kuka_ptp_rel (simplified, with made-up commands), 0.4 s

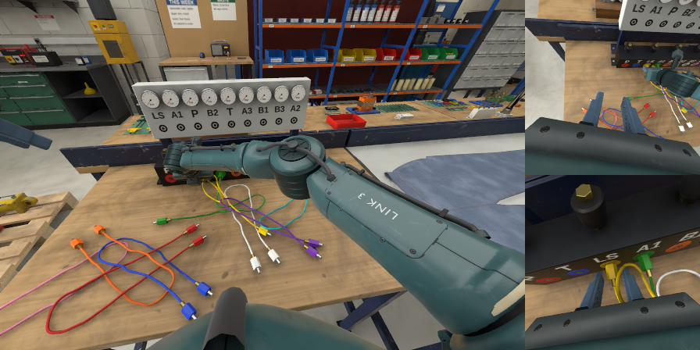R joints 89 -20 -111 42 68 -63 75, 625 130 47, 60 -3 -80, -4 -100 1, 32. L joints 142 78 -113 109 100 -80 17, 459 364 301, 54 -15 -83, -26 -97 1, 32. Torso joints 336. Base. Camera 114 -13 455, 77 -11 -63, -15 -99 0

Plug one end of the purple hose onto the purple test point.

R: PTP_REL {A1 0.99, A2 0.69, A3 0.40, A4 2.11, A5 -0.04, A6 -0.90, A7 0.97}
